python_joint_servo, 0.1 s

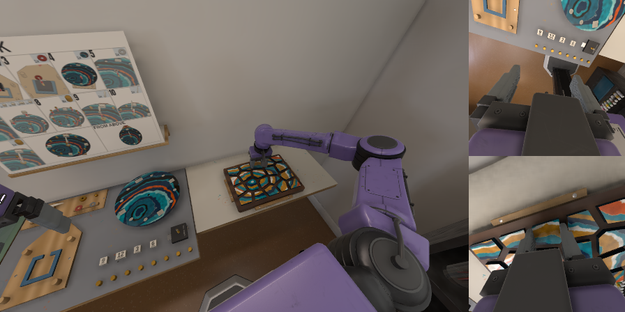R joints 94 65 71 97 -72 -83 71, 533 -357 36, 12 -3 -99, -24 -97 0, 46. L joints 156 68 53 121 -14 -126 93, 373 276 312, 0 0 -100, 0 -100 0, 94. Torso joints 775. Base. Camera 122 -34 631, 62 -30 -72, -43 -90 0
right.servo_j([1.647, 1.131, 1.236, 1.695, -1.253, -1.443, 1.242])
right.gripper.move(0.046)
left.servo_j([2.719, 1.182, 0.929, 2.120, -0.242, -2.192, 1.628])
left.gripper.move(0.094)
torso.move(0.775)
base.move(0.000, 0.000, 0.000)

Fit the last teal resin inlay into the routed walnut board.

right.servo_j([1.645, 1.131, 1.235, 1.694, -1.254, -1.440, 1.241])
right.gripper.move(0.061)
left.servo_j([2.718, 1.181, 0.929, 2.119, -0.242, -2.191, 1.628])
base.move(0.000, 0.000, 0.001)
